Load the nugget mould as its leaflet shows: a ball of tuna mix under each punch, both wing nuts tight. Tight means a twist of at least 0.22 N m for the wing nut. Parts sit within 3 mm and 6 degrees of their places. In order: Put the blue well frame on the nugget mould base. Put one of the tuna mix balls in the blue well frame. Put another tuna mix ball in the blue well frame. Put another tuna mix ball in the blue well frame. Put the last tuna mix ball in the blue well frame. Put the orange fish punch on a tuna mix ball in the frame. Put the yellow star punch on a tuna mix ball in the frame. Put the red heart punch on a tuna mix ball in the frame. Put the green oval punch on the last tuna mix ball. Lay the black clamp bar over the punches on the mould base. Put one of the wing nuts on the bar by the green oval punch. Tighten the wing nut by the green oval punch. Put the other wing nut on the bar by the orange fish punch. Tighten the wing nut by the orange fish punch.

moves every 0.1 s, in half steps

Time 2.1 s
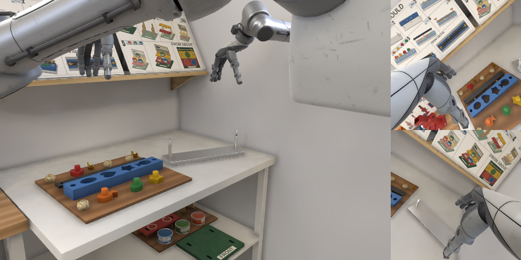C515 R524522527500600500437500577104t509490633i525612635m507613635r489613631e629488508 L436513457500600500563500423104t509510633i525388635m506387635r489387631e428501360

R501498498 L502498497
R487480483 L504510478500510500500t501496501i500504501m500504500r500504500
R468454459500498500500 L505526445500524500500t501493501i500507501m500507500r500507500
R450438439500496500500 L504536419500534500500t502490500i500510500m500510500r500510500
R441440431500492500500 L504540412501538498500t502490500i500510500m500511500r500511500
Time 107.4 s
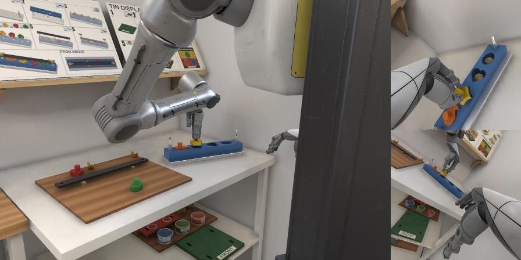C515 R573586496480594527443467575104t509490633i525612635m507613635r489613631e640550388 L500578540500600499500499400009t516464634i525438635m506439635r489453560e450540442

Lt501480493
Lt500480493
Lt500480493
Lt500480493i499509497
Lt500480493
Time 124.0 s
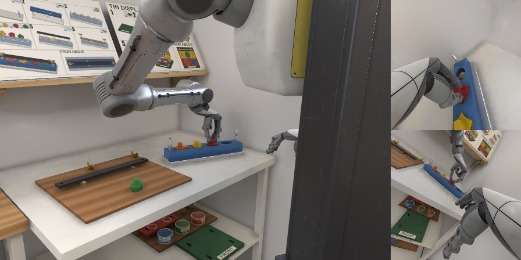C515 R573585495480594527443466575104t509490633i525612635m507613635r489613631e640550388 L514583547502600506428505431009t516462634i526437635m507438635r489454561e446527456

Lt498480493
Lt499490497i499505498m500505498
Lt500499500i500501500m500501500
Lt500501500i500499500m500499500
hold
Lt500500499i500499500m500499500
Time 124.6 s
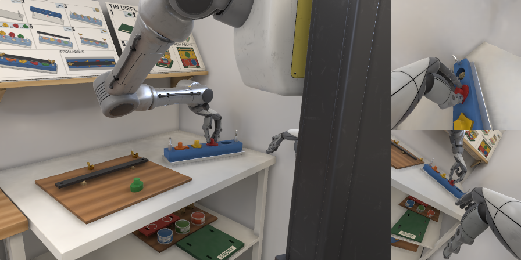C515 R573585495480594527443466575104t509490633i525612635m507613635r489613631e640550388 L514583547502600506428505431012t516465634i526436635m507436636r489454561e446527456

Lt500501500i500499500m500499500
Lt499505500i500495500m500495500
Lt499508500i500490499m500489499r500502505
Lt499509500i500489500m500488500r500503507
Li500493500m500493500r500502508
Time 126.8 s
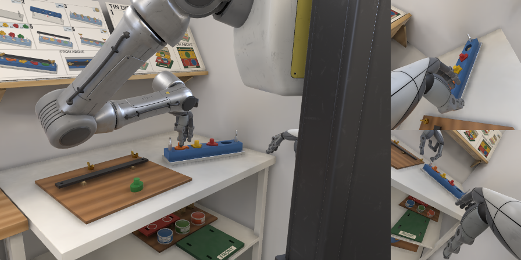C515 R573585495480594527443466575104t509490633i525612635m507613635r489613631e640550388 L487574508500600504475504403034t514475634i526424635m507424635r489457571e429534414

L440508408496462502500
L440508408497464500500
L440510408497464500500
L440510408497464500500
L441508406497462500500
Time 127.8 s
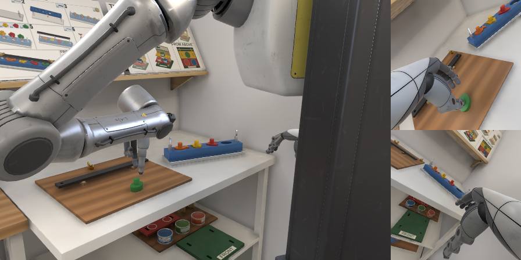C515 R573585495480594527443466575104t509490633i525612635m507613635r489613631e640550388 L457582464501600500535500406034t514475634i526424635m507424635r489457571e434528359

L489520480
hold
hold
hold
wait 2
L503498500
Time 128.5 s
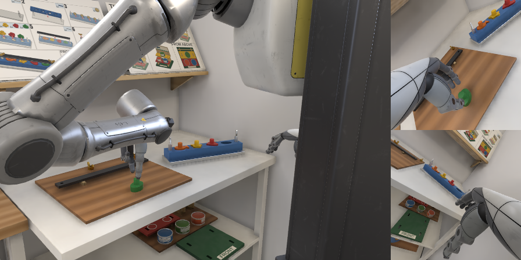C515 R573585495480594527443466575104t509490633i525612635m507613635r489613631e640550388 L456584462501600500537500407034t514475634i526424635m507424635r489457571e435528356

L504498501
hold
L503498500
hold
L501500498
L500510497500500503500
L498522496
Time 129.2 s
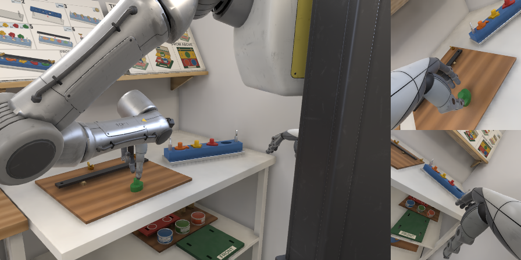C515 R573585495480594527443466575104t509490633i525612635m507613635r489613631e640550388 L456584462500600500537500407034t514475634i526424635m507424635r489457571e436529356

L498526496
L500522497
L501514498
hold
hold
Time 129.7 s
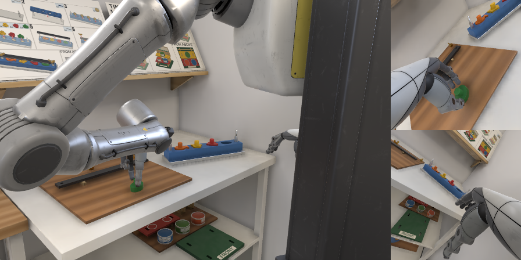C515 R573585495480594527443466575104t509490633i525612635m507613635r489613631e640550388 L456589462499600500537500407034t514475634i526424635m507424635r489457571e438530355

hold
Lt501497500i500503500m500504500
Lt501495500i500505500m500505500
Lm500505500
Lt501496500i500505500m500505500
Lt501496500i500505500m500505500
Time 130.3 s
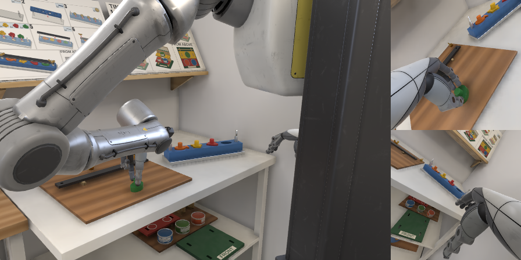C515 R573585495480594527443466575104t509490633i525612635m507613635r489613631e640550388 L456589462499600500537500407023t515469634i526430635m507431635r489457571e438530355

Li500505500m500505500
Lt501497500i500505500m500505500
Lt501496500i500505500m500505500
Li500505500m500505500
Lt501496500i500505500m500506500
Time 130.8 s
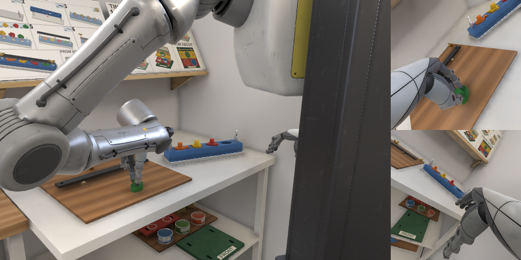C515 R573585495480594527443466575104t509490633i525612635m507613635r489613631e640550388 L456589462499600500537500407012t516466634i526437636m507437636r489457571e438530355

Lt500501500i499506500m500500499
Lt501494498i499502499m500503498
Lt501485496i498505498m499506497r500499498
Lt502482495i499505497m499507497r500500497
L508478507500502500500t501484495i499506497r500500497
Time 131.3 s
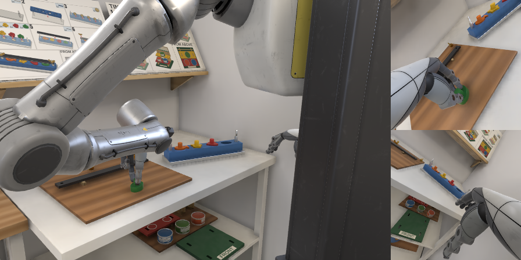C515 R573585495480594527443466575104t509490633i525612635m507613635r489613631e640550388 L456589462499600500537500407009t516464634i526438636m506438635r489456569e438530355

L519440521500504500500t501485495i499508497m500508497r500500497
L534428543500510500500t501486496r500500497e471504557
L553446564500514500500t501485495m500509496r500500497e478524587
L564468579500518500500t501483494i497509497m500510495r500499497
L569480586500520500500t502480493i497509497m499511495r500499497
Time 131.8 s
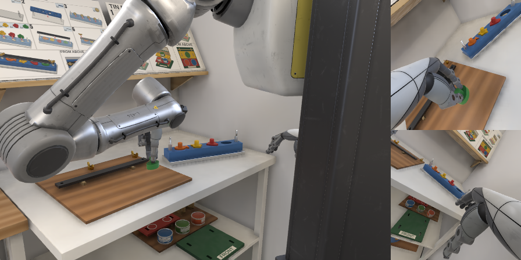C515 R573585495480594527443466575104t509490633i525612635m507613635r489613631e640550388 L468576477499600500526500403009t516464634i526439635m507439636r489456564e434534372

L569484586500520500500t502479493i497510497r500499497
L570486584500520500500t502479493i498510496r500499497
L568486583500520500500t501480493i498511496
L570486582500518500500t501480493r500499498
L568486583501518498500t501480493r500499499e520512608
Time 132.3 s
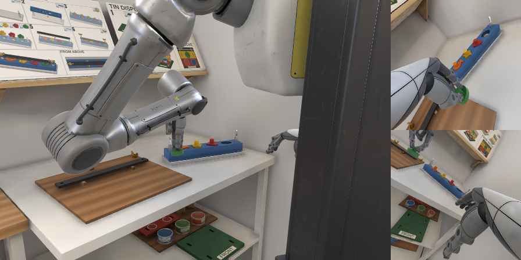C515 R573585495480594527443467575104t509490633i525612635m507613635r489613631e640550388 L486573499499600500509500400008t516463634i526439636m506439636r489454560e438544401

L568486583501520498500t501480493
L568486583501520498500t501480493
L568486580501520498500t501480493
L567486582501518498500t501480493
L568486583501518498500t501480493
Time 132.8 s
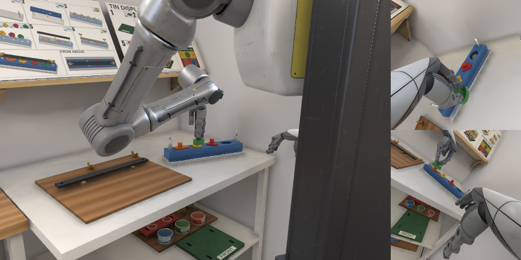C515 R573585495480594527443466575104t509490633i525612635m507613635r489613631e640550388 L503571522499600500491499400008t516463634i526439636m506439636r489454560e446544429

L568486583501520498500t500480493
L567486582501520498500t500480493
L567488582503518500500t500480493e539472587
L565490580503518500500t500480493e543468582
L561500576501518498500t500480493
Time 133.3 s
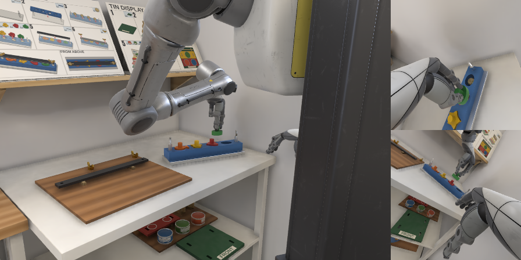C515 R573585496480594527443466575104t509490633i525612635m507613635r489613631e640550388 L521568544499600499474499404008t516463634i526439636m506439636r489454560e457537453

L558514571501516498500t500480493
L545532558503512500500t500480493
L530552536503508500500t500480493
L514552517503504497500t500480493
L503528503503502497500t499480493
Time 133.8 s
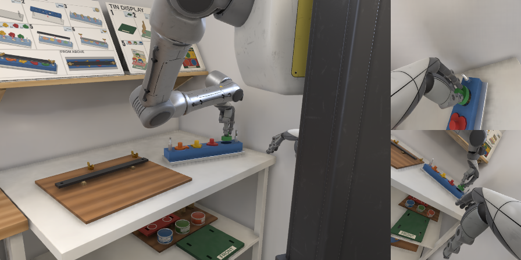C515 R573585496480594527443466575104t509490633i525612635m507613635r489613631e640550388 L531578556499600499465499406008t516463634i526439636m506439636r489454560e468535463

L497508497t499480493
Lt499483494i498509496m500509496
Lt498486496i498507497m501507497
Lt498486495
Lt498486495
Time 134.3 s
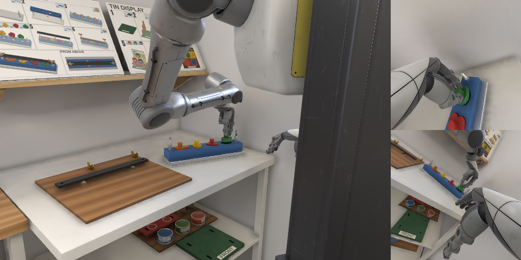C515 R573585495480594527443466575104t509490633i525612635m507613635r489613631e640550388 L530579556499600500465500406009t516464634i525439635m507439636r489454560e468535462

L497498497t498485495
L495498496t498485495
Lt498485495
Lt498485495
Lt498485495
Lt498485495
L503502497505500504500t498485495
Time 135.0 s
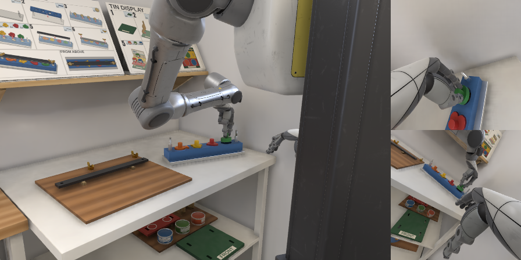C515 R573585495480594527443466575104t509490633i525612635m507613635r489613631e640550388 L530579555499600500465500406009t516464634i525439635m507439636r489454560e468535462

L504506495509500508500t498485495
L504506495508500507500t498485495
L503506497505500504500t498485495
L500506497t498485495
L500506497t497485495
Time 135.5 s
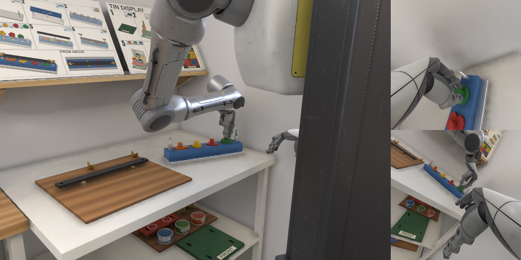C515 R573585495480594527443466575104t509490633i525612635m507613635r489613631e640550388 L530581555495600505465503406009t516464634i525439635m507439636r489454560e469537460

L500508497t497485495
L500512497t497485495m499508496
Lt497486495
Lt497486495
Lt497486496i499507498m500507497
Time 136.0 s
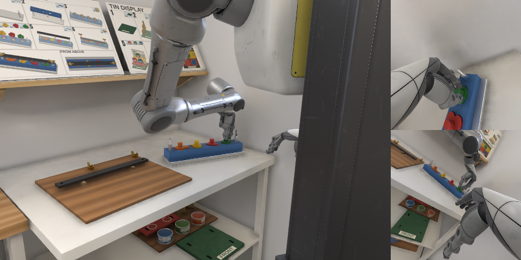C515 R573585495480594527443466575104t509490633i525612635m507613635r489613631e640550388 L530583555495600505465503406009t516464634i525439635m507439635r489454560e470538460

Lt497485496
Lt498489497i499505499m500505498
Lt499496499i499502499m500502499
Lt500500499i499500500m499500500
Lt500501500i500499500
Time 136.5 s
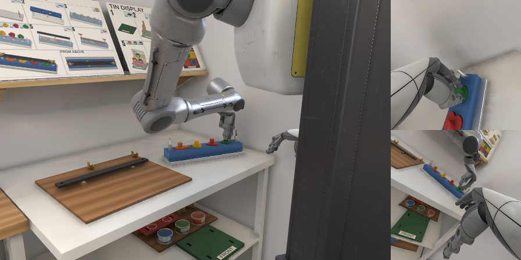C515 R573585495480594527443466575104t509490633i525612635m507613635r489613631e640550388 L530583555495600505465503406011t516465634i526438636m507438636r489454560e470538460

Lm500499500
Lt500501500i500499500
Lt500502499i500497499m500497499
Lt499507499i500491499m500491499r500501503
Lt499509500i500488500m500488500r500501506
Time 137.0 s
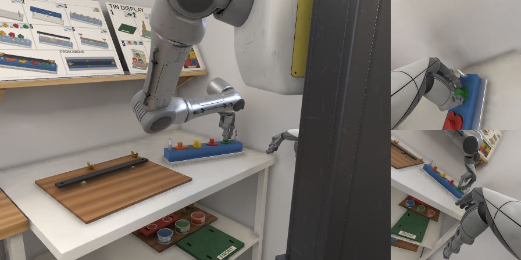C515 R573585495480594527443466575104t509490633i525612635m507613635r489613631e640550388 L530583555495600505465503406018t515468634i526434635m506434635r489454561e470538460

Lt498511500i500487500m500487500r500501506
Lt498509500i500490500m500490500r500501506
Lt499505500i500494500r500501505
Lt500501500r500501504
Lr500501503
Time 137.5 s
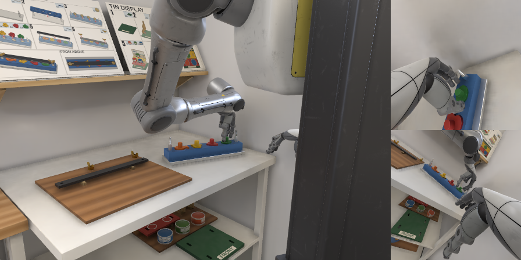C515 R573585495480594527443466575104t509490633i525612635m507613635r489613631e640550388 L530583555495600505465503406044t514480634i526420635m507420635r489456570e470538460

hold
hold
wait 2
L497492495
L484462481500494500500
L468434467498484499500
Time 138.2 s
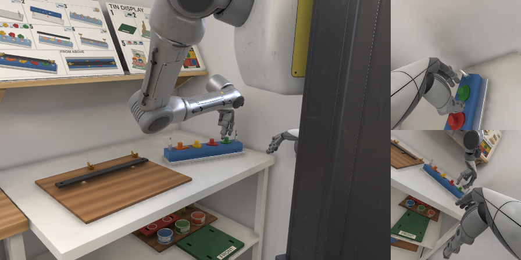C515 R573586496480594527443466575104t509490633i525612635m507613635r489613631e640550388 L528578553495600505468503405043t514479634i526419635m507419635r489457571e468538459

L446444446498474499500
L431474427498468499500e456524441
L420498418498464499500e458530426
L420506418498462499500e465530422
L420508418498462499500
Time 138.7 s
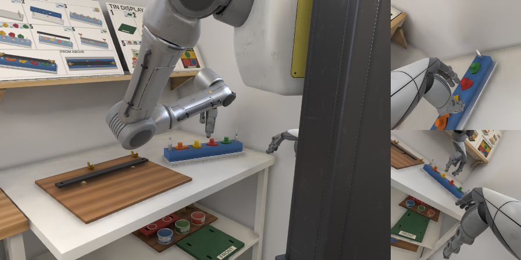C515 R573585495480594527443466575104t509490633i525612635m507613635r489613631e640550388 L510573534496600503498503400043t514479634i526419635m507419635r489457571e458544443

L420508418497462500500
L420508418496462499500
L422510416496462499500
L422508416498462499500
L420508418498462499500e480508416
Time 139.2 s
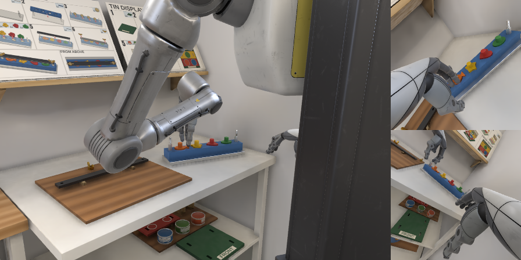C515 R573585495480594527443466575104t509490633i525612635m507613635r489613631e640550388 L489575513498600501532502405043t514479634i526419635m507419635r489457571e452550420

L420508418498462499500e480504416
L420508418497462500500e485502416
L422508419499464502500e490500414
L421508421500464500500e490496414
L413510427498466499500e486490419
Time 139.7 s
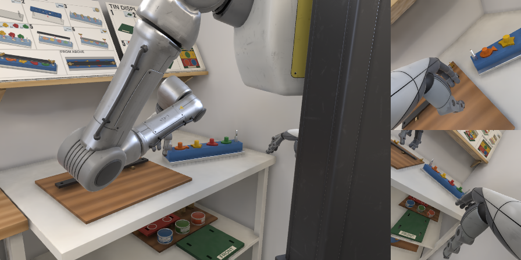C515 R573585495480594527443466575104t509490633i525612635m507613635r489613631e640550388 L468578492500600501561500421043t514479634i526419635m507419635r489457571e448550396

L406508437498468499500e481482428
L400508456500476500500
L393508474499482502500
L390506492499490502500
L391508506e455464488
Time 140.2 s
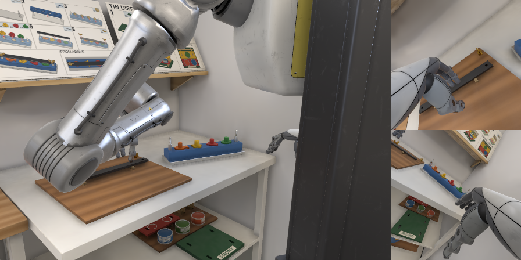C515 R573585495480594527443466575104t509490633i525612635m507613635r489613631e640550388 L440580485501600500573499432043t514479634i526419635m507419635r489457571e441544382

L404518513e461468493
L424526511e476478497
L456518505
hold
hold
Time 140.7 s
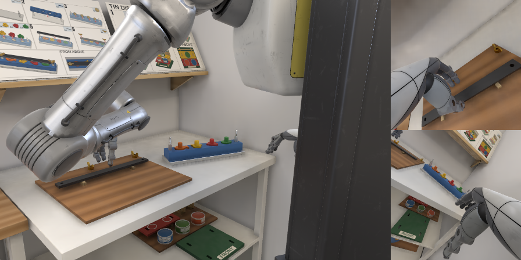C515 R573585495480594527443466575104t509490633i525612635m507613635r489613631e640550388 L426584487501600500573499432043t514479634i526419635m507419635r489457571e435539382

hold
L503498500
hold
L504498501
hold
hold
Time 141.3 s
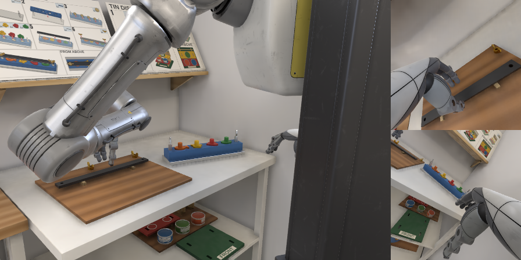C515 R573585495480594527443466575104t509490633i525612635m507613635r489613631e640550388 L427584487500600500573500432043t514479634i526419635m507419635r489457571e435539382

hold
L501516498
L498534496502500501500
L500540494
L501532496
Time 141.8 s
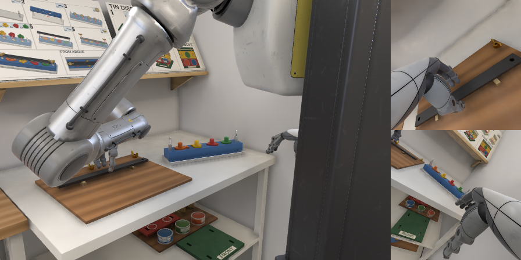C515 R573585495480594527443466575104t509490633i525612635m507613635r489613631e640550388 L426590487500600500573500432043t514479634i526419635m507419635r489457571e437540381

L503518500
L503504500
hold
L501498498
Lt500499500i500502500m500502500
Lt501496500i500505500m500505500
hold
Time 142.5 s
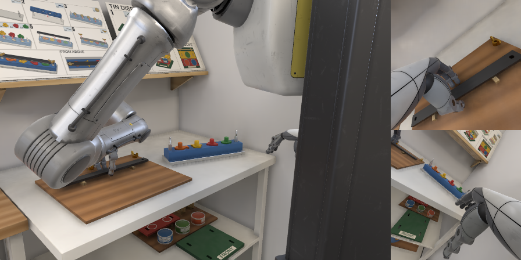C515 R573585495480594527443466575104t509490633i525612635m507613635r489613631e640550388 L426593487500600500573500432040t514478634i526421635m507421635r489457571e438541381

Lt501496500i500505500m500505500
Lt500497500i500505500m500505500
Lt500497501i500505500m500505500
Lt500497501i500505500m500505500
Lt501496500i500505500m500505500
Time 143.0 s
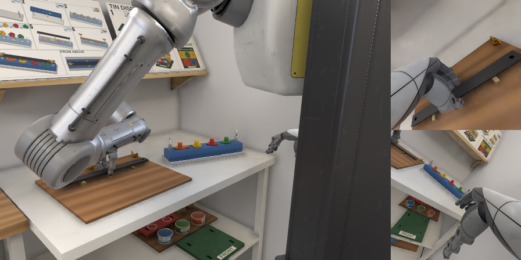C515 R573585495480594527443466575104t509490633i525612635m507613635r489613631e640550388 L426593487500600500573500432028t515473634i526429635m507429635r489457571e438541381

Lt501495500i500505500m501500500
Lt501491498i499504499m500503499
Lt503474492i498511496m499511495r500500497
Lt505460482i497519492m499520490
L504492498t506456479i497523491m499522489r500500497
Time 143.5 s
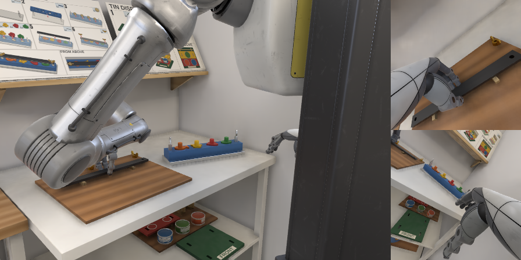C515 R573585495480594527443466575104t509490633i525612635m507613635r489613631e640550388 L426593487500600500573500432022t515469634i526431635m507431635r489457569e438541381

L515458495t505457479r500500497
L532428491t505457480i496523491r500500497e486488501
L561436484t505457479m498522489r500500497
L589468479t505457479r500499497
L605486485t505457479r500499497
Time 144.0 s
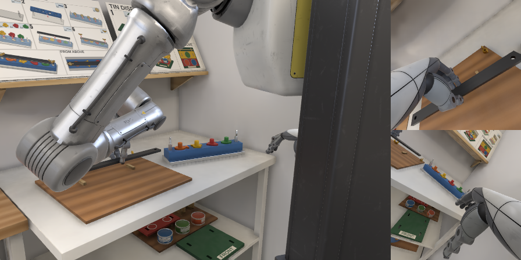C515 R573585495480594527443467575104t509490633i525612635m507613635r489613631e640550388 L440582484500600501573501432021t515469634i526431635m508431635r489456564e440542380

L608488498497504500500t505457479r500499497e540534524
L605486519497506500500t505457479r500499497e536532547
L597484541500508500500t505457479e533532566
L588482560500512500500t505457479r500499499e531530583
L580482569498514499500t505457479r500498499e528522593
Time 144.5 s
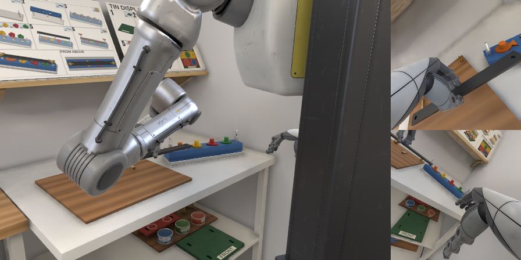C515 R573585495480594527443466575104t509490633i525612635m507613635r489613631e640550388 L465579493499600500568501427021t515469634i526431635m508431635r489454561e449551393

L572480576498514499500t505457479e527514595
L568478577500514497500t505457479e528508596
L569476579501512498500t505457479e529504594
L569476579501514498500t505457479e531500593
L568478577500514500500t505457479e533496590
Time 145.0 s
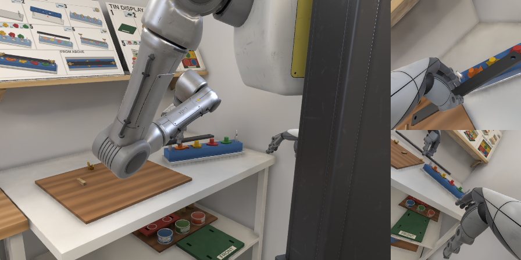C515 R573585495480594527443466575104t509490633i525612635m507613635r489613631e640550388 L483574514500600500558500419021t515469634i526431635m508431635r489453560e457553418

L568478577500514500500t505457479e535492588
L568478577501512498500t505457479e534486585
L568478577501514498500t505457479
L566480576503514500500t505457479
L563484573503512500500t505457479
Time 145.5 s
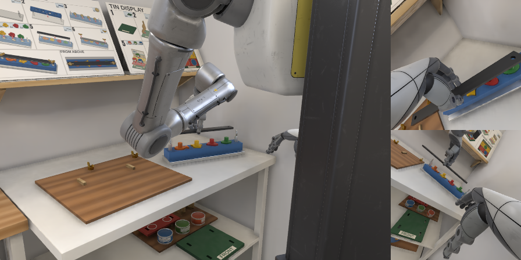C515 R573585495480594527443466575104t509490633i525612635m507613635r489613631e640550388 L501569535499600499549500413021t515469634i526431635m508431635r489453560e467549441

L554502563501510498500t505457479
L542520549501510498500t505457479
L523518525t505457479
L508506507t505457479
Lt505457479
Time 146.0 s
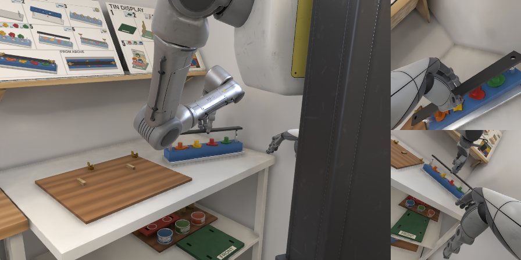C515 R573585496480594527443466575104t509490633i525612635m507613635r489613631e640550388 L508572544500600499544500410021t515469634i526431635m508431635r489453560e474546450

Lt505457479
Lt505457479
Lt505457479
L498498496t505457479
L497498495t505457479
Lt505457479
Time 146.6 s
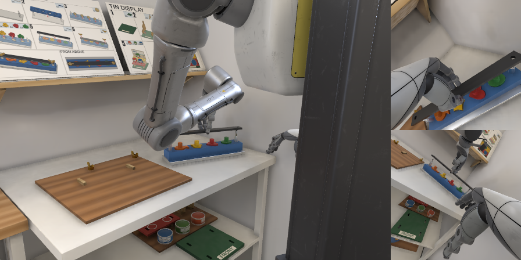C515 R573585496480594527443466575104t509490633i525612635m507613635r489613631e640550388 L508573544500600500544500410021t515469634i526431635m508431635r489453560e473547449

Lt505457479
Lt505457479
Lt505457479
L498498499502498501500t505457479
L498502499503496500500t505457479
L500502497503496500500t505457479
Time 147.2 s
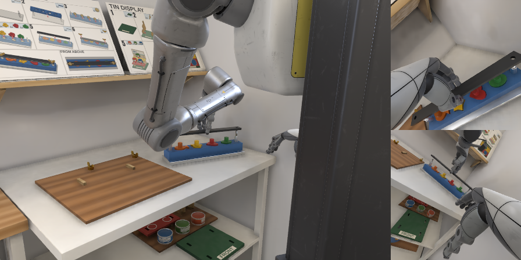C515 R573585495480594527443466575104t509490633i525612635m507613635r489613631e640550388 L508573544500600501545501411021t515469634i526431635m508431635r489453560e474547449

L500500497503498500500t505457479
Lt505457479
Lt506457479
Lt506457479
L500498497t506457479
L501502498t506457479
